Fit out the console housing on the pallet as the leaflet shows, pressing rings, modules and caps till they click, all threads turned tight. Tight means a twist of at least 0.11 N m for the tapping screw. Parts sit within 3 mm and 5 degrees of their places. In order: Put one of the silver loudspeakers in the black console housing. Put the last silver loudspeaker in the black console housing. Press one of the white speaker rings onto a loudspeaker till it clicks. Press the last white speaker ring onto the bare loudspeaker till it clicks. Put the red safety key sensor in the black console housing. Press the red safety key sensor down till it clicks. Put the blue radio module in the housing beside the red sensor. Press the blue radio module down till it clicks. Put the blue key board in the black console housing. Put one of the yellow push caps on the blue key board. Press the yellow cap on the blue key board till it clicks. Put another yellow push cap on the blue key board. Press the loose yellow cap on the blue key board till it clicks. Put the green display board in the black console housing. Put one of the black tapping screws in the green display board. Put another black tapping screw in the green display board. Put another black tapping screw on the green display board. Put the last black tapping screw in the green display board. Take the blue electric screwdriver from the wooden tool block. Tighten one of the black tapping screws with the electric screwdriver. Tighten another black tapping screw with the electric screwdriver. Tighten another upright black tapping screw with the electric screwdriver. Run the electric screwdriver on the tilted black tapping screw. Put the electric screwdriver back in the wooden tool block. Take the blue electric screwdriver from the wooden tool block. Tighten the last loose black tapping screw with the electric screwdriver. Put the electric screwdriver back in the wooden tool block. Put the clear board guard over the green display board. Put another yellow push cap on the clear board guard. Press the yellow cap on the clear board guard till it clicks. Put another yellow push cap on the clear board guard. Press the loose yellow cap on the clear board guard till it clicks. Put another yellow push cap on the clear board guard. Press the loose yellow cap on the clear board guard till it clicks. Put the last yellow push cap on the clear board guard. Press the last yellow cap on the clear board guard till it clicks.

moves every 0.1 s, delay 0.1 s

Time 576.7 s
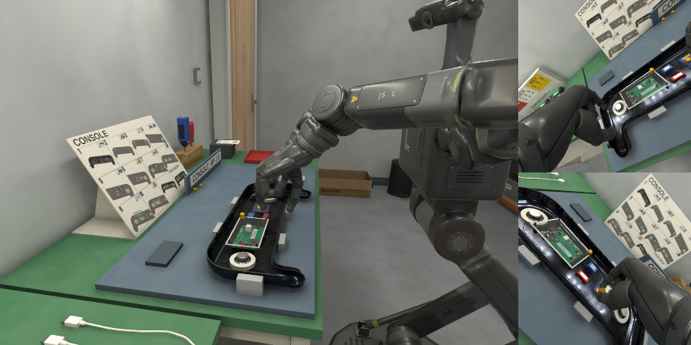C520 R514587450500600500400500491001t515535625i516558626m506544567r490541559l479541554e556549529 L512568389500600500598500483025t515481624i515426625m506457574r490460566l479461559e584506323

R487502456t501511496i501489496m500501497l500501498
R492511472t501512496i501488496r500501498
R497513489i502488495m500500498
R500508498t501511497i502489496l500500499
Rt501507498i501493498
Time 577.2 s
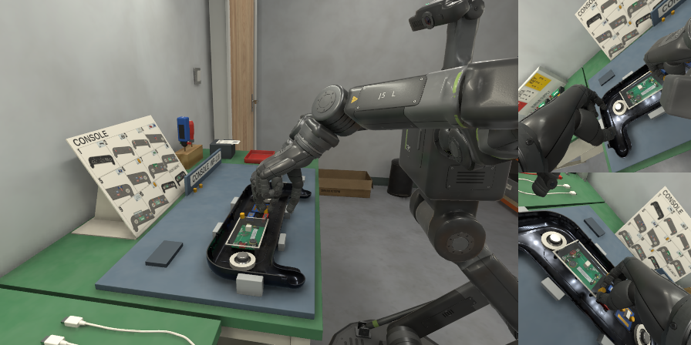C520 R508590431500600500400500491001t515536624i516557625m506545564r490543557l478542552e552549511 L512568389500600500598500483025t515481624i515426625m506457574r490460566l479461559e584506323

Rt501506499i501494499m500500501r499500501l500499501
Ri501494498m500499502r500499502l501499502
Rm500499503r500499502
hold
hold
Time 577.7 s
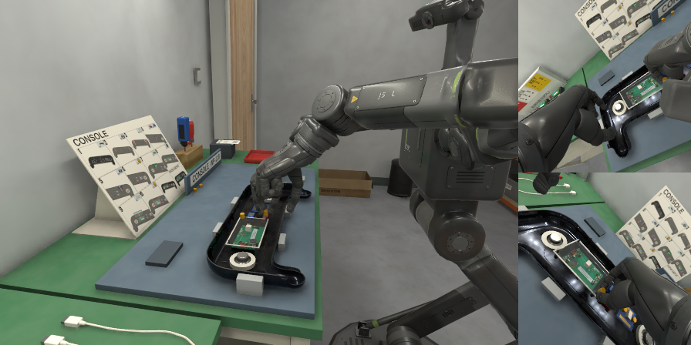C520 R508591431500600500400500491001t515535625i516558626m506544565r490542558l479541553e552549511 L512568389500600500598500482025t515481624i515426625m506457574r490460566l479461559e584506323

hold
hold
R502498502
R503498502
R502498502
hold
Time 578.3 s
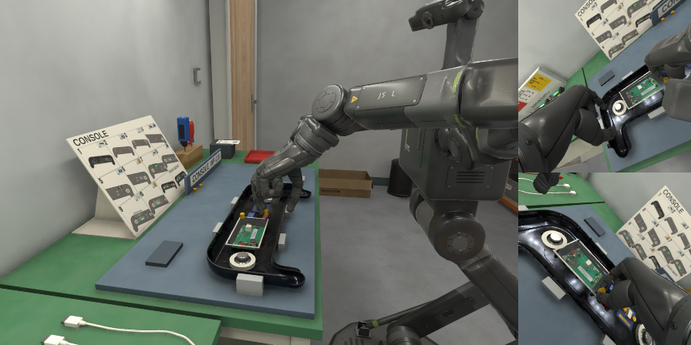C520 R508591431500600500400500491001t515535625i516558625m506544566r490542559l479541553e552549511 L512568389500600500598500483025t515481624i515426625m506457574r490460566l479461559e584506323

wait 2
R501502501
R501505500500500499500e501506497
R501505500
R501503500
R501502501
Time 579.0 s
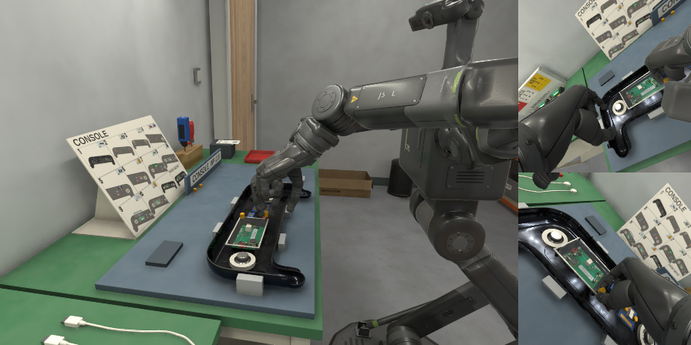C520 R508593431501600500400501491001t515535625i516558625m506544566r490542559l479541553e552551511 L512568389500600500598500483025t515481624i515426625m506457574r490460566l479461559e584506323

hold
R501500501
hold
hold
hold
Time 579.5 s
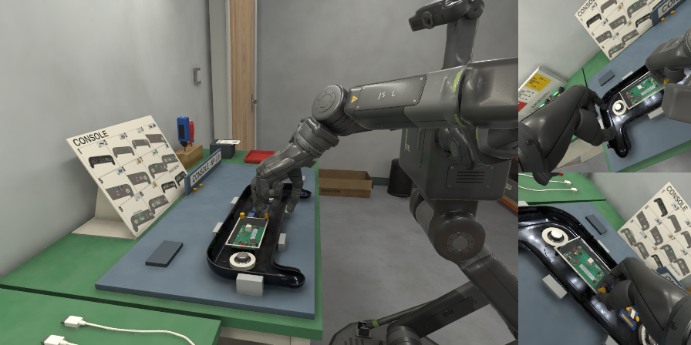C520 R508593431501600500400501491001t515535625i516558625m506544566r490542559l479541553e552551511 L512568389500600500598500483025t515481624i515426625m506457574r490460566l479461559e584506323

hold
R501501501t502510497i501491497
R502503501t502508498i501493498m500500499r500500499
R501503501t500503499i500498499m500500499r500500499
Rt499499500i500501500m500500501r500500501
R501499501t499498500i500501500m500500501r500500501
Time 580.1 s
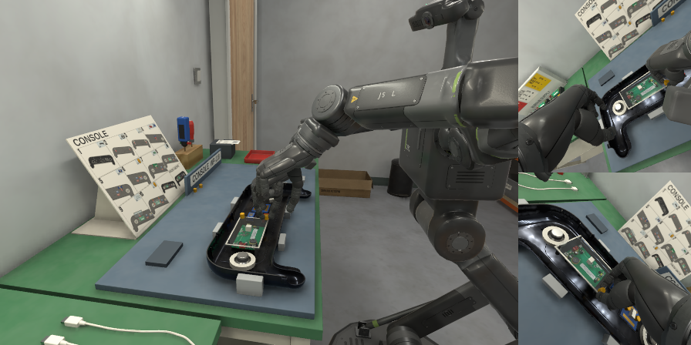C520 R508595431501600500400501491001t516535625i516558626m506544565r490542558l479541553e552552511 L512568389500600500598500483025t515481624i515426625m506457574r490460566l479461559e584506323

Rt500498500i500502500
Rt500497500i500502500
Rt500494500i499506500m500500501r500500501l500500501
Ri499505500m500499503r500498503l500500503
Rt500498499i499503500m500500505r500499505
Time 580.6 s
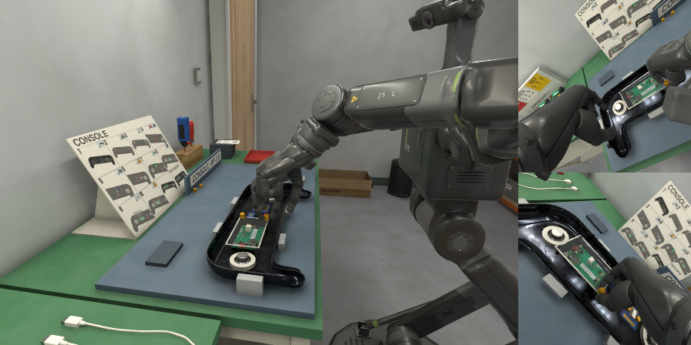C520 R508595431501600500400501491007t515531625i516562625m506544567r490542559l479541553e552552511 L512568389500600500598500483025t515481624i515426625m506457574r490460566l479461559e584506323

Rm500500505r500499505l500500503
R501498501m500500504r500500502
R501495501r500500502l500500502
R501491501m500500502
R501489500l500499501
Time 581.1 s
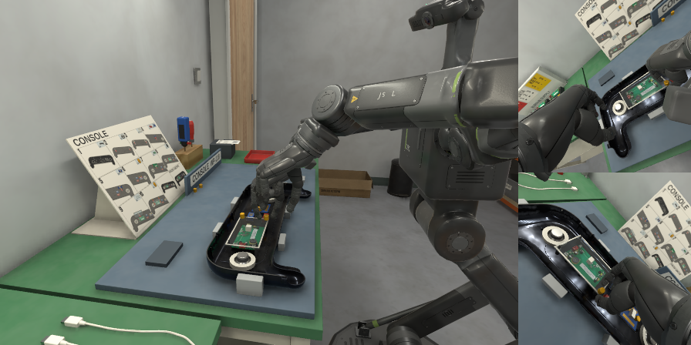C520 R508594431501600500400501491010t515529624i515565626m507543573r490540565l478540558e552552511 L512568389500600500598500483025t515481624i515426625m506457574r490460566l479461559e584506323

R501489500t500502500i500497500l501499502
R501493501t500504500i501494500
R501496502501500501500t500504500
Rt500504500i501494500
Rt500504500i500494500
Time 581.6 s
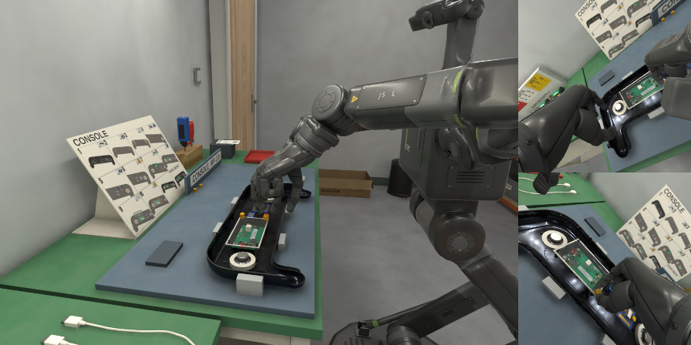C520 R508591431500600500400500491004t515532624i516560626m507543574r490540566l479539560e552549511 L512568389500600500598500483025t515481624i515426625m506457574r490460566l479461559e584506323

Rt500504500i500494500
Rt500504500i501494499
Rt500504500
R501500501t500504500
R501504501t500504500i500499500
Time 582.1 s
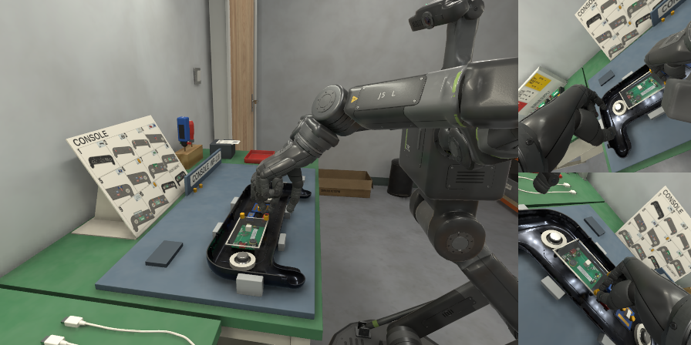C520 R508591431500600501400500491000t515538624i517552625m507543574r490540566l479539560e552549511 L512568389500600500598500483025t515481624i515426625m506457574r490460566l479461559e584506323

R501509501t500505500
R501511501t500505499i500496499l500500499
R502512502t501512496i502488496m500500497r500500498l500500497
R501514502t502519492i503481492r500500497
R501516502t503521491i504479491m500500497l500500497
